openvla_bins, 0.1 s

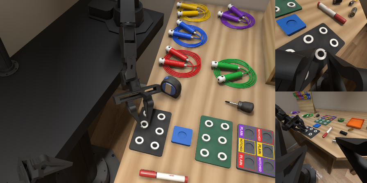R -148 195 612, 81 -5 59, 51 55 -66, 66. L 19 94 854, 23 96 14, -94 26 -23, 25. Camera 734, 1 -66 -75

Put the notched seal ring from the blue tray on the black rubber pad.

128 128 128 128 128 128 255 128 129 129 128 127 128 57
